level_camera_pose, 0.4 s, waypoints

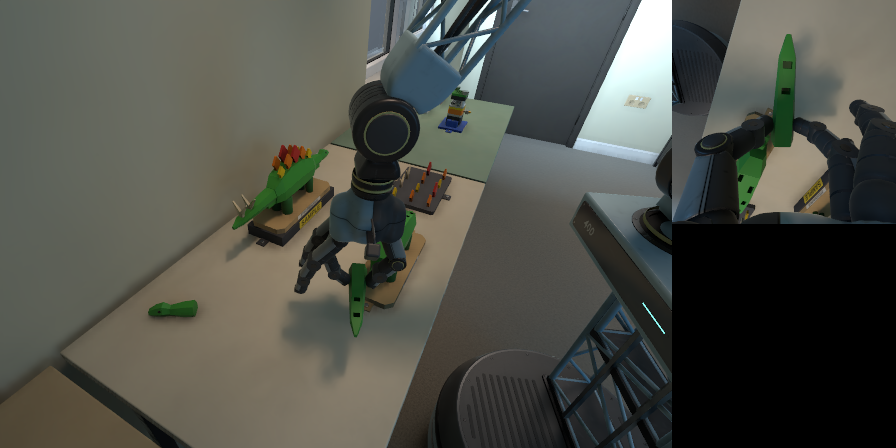R 49 446 430, -5 100 -1, -100 -5 6, 22, tips 0 -25 175, 30 94 176, 0 21 177, -30 95 176. Base. Camera 569, 2 61 79, 100 -2 0
R512612358495600499400495506022t500500500i500500500m500500500r500500500 B500500500

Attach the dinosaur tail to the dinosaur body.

R520611369496600502411496545008t500540479m500445462
